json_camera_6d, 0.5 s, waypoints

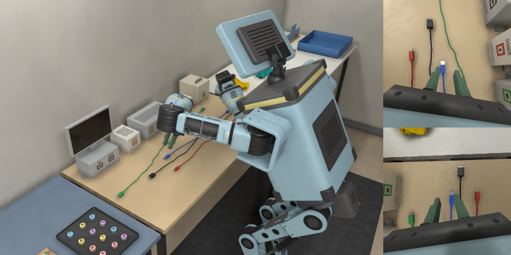R 202 -149 2105, 17 52 84, 93 20 -31, 32. L -113 81 1748, -37 90 22, -63 -42 66, 32. Base. Camera 1076, 0 -84 -54
{"right": {"position": [0.202, -0.149, 2.105], "rotation": [0.332, -0.830, 0.449, 0.928, 0.201, -0.314], "gripper": 0.032}, "left": {"position": [-0.113, 0.081, 1.748], "rotation": [-0.686, -0.101, -0.721, -0.628, -0.419, 0.656], "gripper": 0.032}, "base": [0.000, 0.000, 0.000]}

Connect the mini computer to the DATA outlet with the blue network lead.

{"right": {"position": [0.207, -0.100, 2.126], "rotation": [0.533, -0.769, 0.354, 0.801, 0.324, -0.503], "gripper": 0.032}, "left": {"position": [-0.112, 0.129, 1.768], "rotation": [-0.530, -0.019, -0.848, -0.799, -0.325, 0.506], "gripper": 0.032}, "base": [0.000, 0.000, 0.000]}
